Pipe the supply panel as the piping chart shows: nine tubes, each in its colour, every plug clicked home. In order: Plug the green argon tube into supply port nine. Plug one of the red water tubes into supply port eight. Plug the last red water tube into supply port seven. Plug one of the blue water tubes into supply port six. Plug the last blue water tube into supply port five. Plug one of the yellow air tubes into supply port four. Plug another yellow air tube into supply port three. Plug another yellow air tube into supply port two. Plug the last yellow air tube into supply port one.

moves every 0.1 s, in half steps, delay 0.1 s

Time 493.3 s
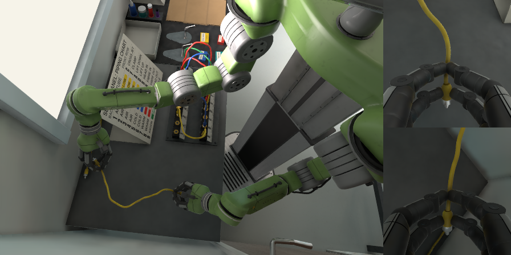C567 R422700299493584447426460446000t519495647i518508647m482511645r482489645e497667356 L492722277438574527528489595000t519504647i518494647m482489646r482511645e600693289

R495448487470524488500 L460456503507494529500
R494450481469522487500 L462452502506494530500
R494448474467520487500 L466450501506492530500
R496446467467518487500t500533475 L467448498505492528500
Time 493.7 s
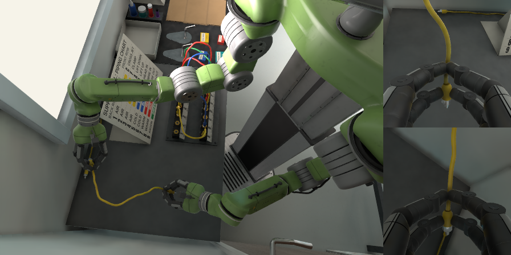C567 R420689296490572431415458468000t519498646i518507647m482511645r482489645e498666358 L483712277423557527527491596000t519504647i518494647m482489646r482511645e601694289

R496446463466518490500 L467450494505490528500
R497442456465520493500 L469448493505490528500
R499440453465520494500 L473446491504490526500
R502436450466522496500 L476446488506490526500
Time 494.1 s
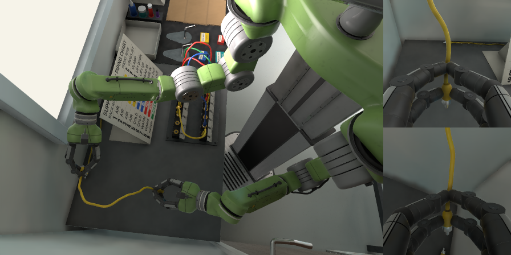C567 R419677287485554417409460491000t519498646i518508647m482511645r482489645e499666359 L475701276411540523522492597000t519504647i518494647m482489646r482511645e600695289

R503438449465522499500 L480450487505490524500
R510444455467524503500 L486456486503490523500
R518454463467524504500 L491462488502490521500
R523462471468524506500 L496468489503490518500
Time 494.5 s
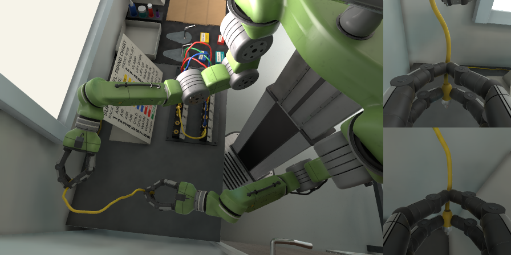C567 R419664277472534410408463515000t519498646i518508648m482511645r482489645e505669357 L470690273404523518516493598000t519504647i518494647m482489646r482511645e600696288

R526468479467524509500 L498474490502492516500
R527476487468524511500 L500478489501492514500
R527484491468524513500 L502480488501492513500
R530494499469524514500 L502482488503492512500
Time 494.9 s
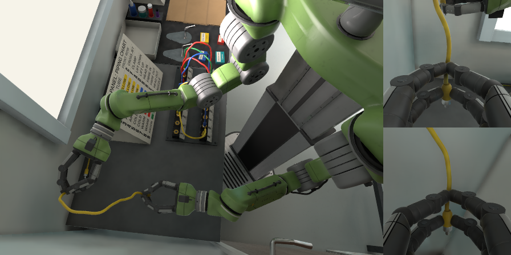C567 R423656272455511411415465539000t519498646i518508648m482511645r482489645e516676359 L469684271401511512511493599000t519504647i518494647m482489646r482511645e601696288

R535502506470526512500 L502482488503492512500
R542512520471528509500 L502484488501492513500
R547516531473530509500 L504486488500494511500
R546516535477528507500 L502490488501494508500
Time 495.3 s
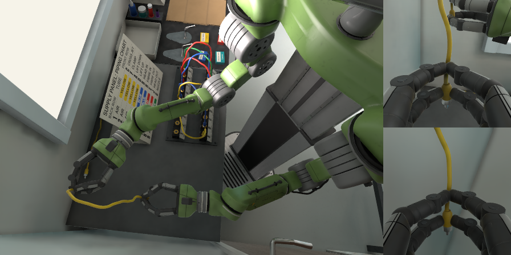C567 R429655274439490421427469560000t519499645i518508648m482511645r482489645e530683363 L469680268400503506506492600000t519504647i518494647m482489646r482511645e602697289

R545514536483524505500e552514538 L501492491500494506500e500498500
R546510533484522504500e548472539 L501496491500496506500e500502500
R550504534483520505500 L501494491500496506500e500504500
R552508539484524502500 L501492491500496504500
